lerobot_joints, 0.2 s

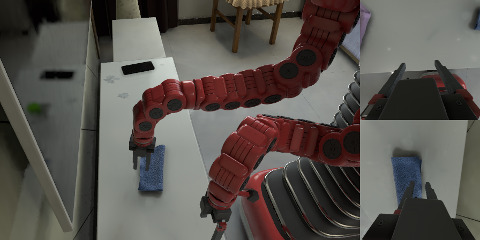R joints -43 20 24 7 21 -29 -76, 683 -111 51, 10 -2 -99, 97 -23 11, 30. L joints 9 8 -31 31 -74 -39 -40, 521 188 118, 14 1 -99, 3 -100 0, 80. Torso joints 369. Camera 677 596 914, -13 -72 -68, -99 17 1
{"right_j1.pos": -43.2, "right_j2.pos": 19.7, "right_j3.pos": 24.3, "right_j4.pos": 6.6, "right_j5.pos": 21.4, "right_j6.pos": -29.5, "right_j7.pos": -75.6, "right_grip.pos": 37, "left_j1.pos": 8.6, "left_j2.pos": 7.7, "left_j3.pos": -30.9, "left_j4.pos": 31.0, "left_j5.pos": -73.8, "left_j6.pos": -39.5, "left_j7.pos": -40.5, "left_grip.pos": 100, "t1.pos": 369.3}

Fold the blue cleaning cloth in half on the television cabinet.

{"right_j1.pos": -45.2, "right_j2.pos": 19.3, "right_j3.pos": 26.2, "right_j4.pos": 7.7, "right_j5.pos": 23.8, "right_j6.pos": -30.9, "right_j7.pos": -74.9, "right_grip.pos": 37, "left_j1.pos": 8.6, "left_j2.pos": 7.7, "left_j3.pos": -30.9, "left_j4.pos": 31.0, "left_j5.pos": -73.8, "left_j6.pos": -39.5, "left_j7.pos": -40.5, "left_grip.pos": 100, "t1.pos": 369.5}
